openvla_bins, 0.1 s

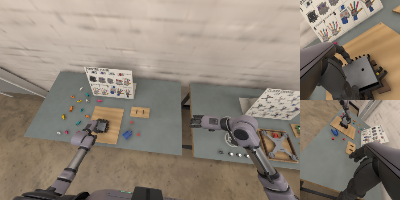R 317 172 628, 0 39 92, -96 -26 11, 96, tips 15 -12 123, 26 105 124, 5 106 125, -16 106 122, -40 102 103. L -441 228 872, 5 36 93, 2 93 -37, 37, tips 14 -12 115, 24 -82 118, 5 -45 63, -12 -43 56, -28 -41 51. Base. Camera 944, 0 -39 -92

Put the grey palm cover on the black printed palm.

128 128 128 128 128 128 255 128 128 128 128 128 128 128 128 128 128 128 128 128 128 128 128 129 129 128 128 128 58 128 128 128 128 128 128 128 128 128 128 128 128 128 128 128 128 128 128
